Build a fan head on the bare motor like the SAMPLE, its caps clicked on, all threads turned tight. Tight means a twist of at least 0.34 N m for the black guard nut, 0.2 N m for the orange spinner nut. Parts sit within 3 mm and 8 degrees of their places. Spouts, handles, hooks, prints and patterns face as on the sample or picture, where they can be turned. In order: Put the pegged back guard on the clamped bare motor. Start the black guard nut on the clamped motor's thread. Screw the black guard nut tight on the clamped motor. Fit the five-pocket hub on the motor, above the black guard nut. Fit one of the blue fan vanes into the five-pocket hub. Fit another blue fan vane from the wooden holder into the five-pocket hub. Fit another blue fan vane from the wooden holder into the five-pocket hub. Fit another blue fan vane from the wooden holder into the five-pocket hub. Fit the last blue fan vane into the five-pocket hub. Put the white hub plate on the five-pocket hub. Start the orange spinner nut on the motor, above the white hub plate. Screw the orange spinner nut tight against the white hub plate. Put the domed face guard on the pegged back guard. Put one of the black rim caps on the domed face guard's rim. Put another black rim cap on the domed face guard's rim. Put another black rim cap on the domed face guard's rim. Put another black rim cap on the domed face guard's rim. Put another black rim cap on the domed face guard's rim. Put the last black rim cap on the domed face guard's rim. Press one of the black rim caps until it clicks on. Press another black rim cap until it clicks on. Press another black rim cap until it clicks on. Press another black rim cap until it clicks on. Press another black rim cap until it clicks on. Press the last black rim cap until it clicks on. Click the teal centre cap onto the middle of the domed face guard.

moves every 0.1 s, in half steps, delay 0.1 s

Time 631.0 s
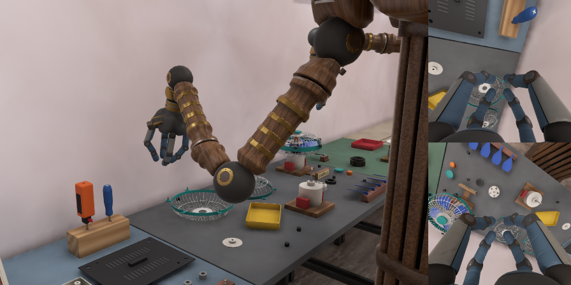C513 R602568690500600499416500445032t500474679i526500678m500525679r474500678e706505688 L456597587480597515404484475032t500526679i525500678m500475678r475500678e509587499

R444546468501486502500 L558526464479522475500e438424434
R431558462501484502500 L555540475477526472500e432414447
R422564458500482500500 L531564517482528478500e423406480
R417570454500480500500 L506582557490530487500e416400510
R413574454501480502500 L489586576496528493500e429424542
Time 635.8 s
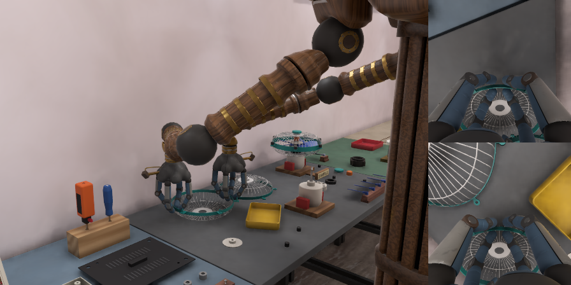C513 R512652643500600500474500404022t500479679i522500679m500521679r478500679e611546650 L459652613500600500403500526023t500521679i522500679m500478679r478500679e487567513

Rt500505500i496500500m500495500r504500500 Lt500496500i495500500m500505500r505500500
Rt500505500i495500500m500495500r505500500 Lt500496500i495500500m500505500r505500500
Rt500505500i495500500m500494500r505500500 Lt500496500i495500500m500505500r505500500
Rt500505500i495500500m500494500r505500500 Lt500496500i495500500m500505500r505500500
Ri495500500m500496500r505500500 Lt500496501i495500500m500506500r505500500
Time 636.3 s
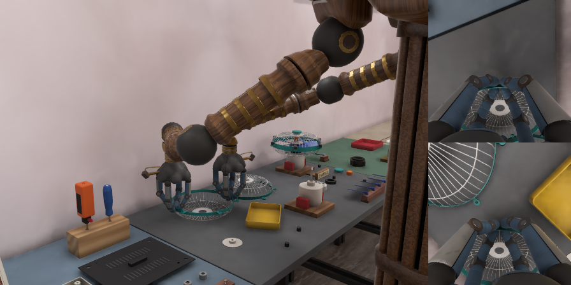C513 R512652643500600500474500404008t500487679i516500679m500515680r484500679e611546650 L459652613500600500403500526010t500515679i515500679m500485679r485500679e487567513

Rt500500499i495500500m500499499r505500500 Lt500500501i494500500m500501500r506500500
Ri494500500r501500500 Lt500498499i496500498m500504498r504500498
Ri494500499r500500499 Lt500493495i490500493m500511493r510500493
Rt500505498i495500497m501493497r506500497 Lt500488492i484500489m500517489r516500489
Rt500510496i489500492m501486493r514500493 Lt500488493i482500489m501518489r517500489
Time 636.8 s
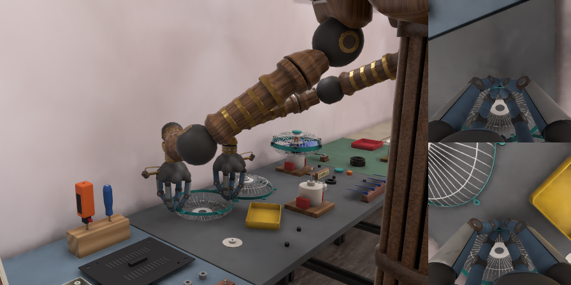C513 R512652643500600500474500404007t500487679i511500680m499513679r486500679e611546650 L459652613500600500403500526005t500512678i511500678m499488678r489500678e487567513

Rt500511495i487500491m501485492r515500492 Lm501518489
R504496500 L503496498i484500490
R504490500t500509495m501486492 L503488498
R504478500m501485492r514499492e495486503 L504478500
R509454499500498500500i486500492e501474518 L509456499
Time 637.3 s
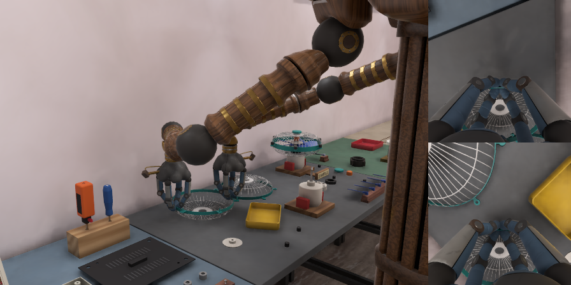C513 R512650643500600500474500404003t500489679i511500679m499512679r488501679e611545651 L460650613500600500403500526004t500512678i511500678m499488678r489499678e487566513

R517432502t500510494i485500491m501484491r515499491e511468531 L518434499
R535420505500496500500t500511493i484500490m501483490r516500490e528466544 L538420501500498500500
R555418512t500512492i483500489m501482488r518500489e544464555 L559416502500494500500
R571426514499494498500m501481488 L578426503498494501500
R584438516499492498500 L590438503497494499500
